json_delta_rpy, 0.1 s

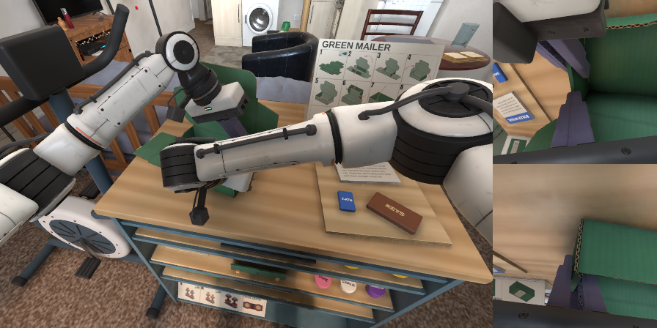R 540 43 34, 68 -28 -68, 37 93 -2, 9. L 572 39 81, 10 -48 -87, 34 84 -42, 0. Base. Head 5 44. Camera 147 7 432, 72 6 -69, 9 -100 0

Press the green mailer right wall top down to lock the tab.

{"right": {"position": {"x": -0.3, "y": -0.9, "z": -0.8}, "grip": 0.06}, "left": {"position": {"x": 0.0, "y": 0.0, "z": -1.1}}}
